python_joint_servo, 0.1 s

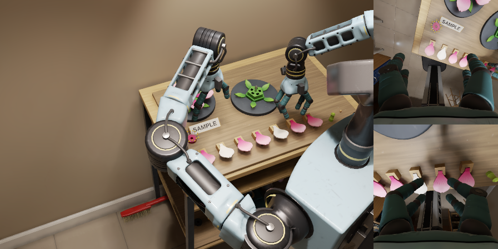R joints -41 122 18 114 -61 64 -35, 366 -310 101, -23 12 -96, -45 -89 -1, 43, tips 18 -30 131, 19 29 131, -19 29 131, -19 -29 131. L joints 97 8 -82 74 -85 101 -23, 487 -21 256, 0 0 -100, 0 -100 0, 112, tips 19 66 131, 19 -66 131, -19 -66 131, -19 66 131. Torso joints 731. Base. Camera -89 569 1132, 48 -43 -76, -67 -74 -1
right.servo_j([-0.709, 2.129, 0.306, 1.986, -1.071, 1.115, -0.606])
right.gripper.move(0.043)
right.move_thumb(0.018, -0.030, 0.131)
right.move_index(0.019, 0.029, 0.131)
right.move_middle(-0.019, 0.029, 0.131)
right.move_ring(-0.019, -0.029, 0.131)
left.servo_j([1.699, 0.134, -1.430, 1.289, -1.491, 1.757, -0.399])
left.gripper.move(0.112)
left.move_thumb(0.019, 0.066, 0.131)
left.move_index(0.019, -0.066, 0.131)
left.move_middle(-0.019, -0.066, 0.131)
left.move_ring(-0.019, 0.066, 0.131)
torso.move(0.731)
base.move(0.000, 0.000, 0.000)

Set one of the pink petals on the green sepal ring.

right.servo_j([-0.713, 2.091, 0.263, 2.048, -1.097, 1.139, -0.687])
right.gripper.move(0.044)
right.move_thumb(0.019, -0.030, 0.131)
right.move_index(0.019, 0.030, 0.131)
right.move_middle(-0.019, 0.030, 0.131)
right.move_ring(-0.019, -0.030, 0.131)
left.servo_j([1.699, 0.133, -1.431, 1.287, -1.492, 1.757, -0.400])
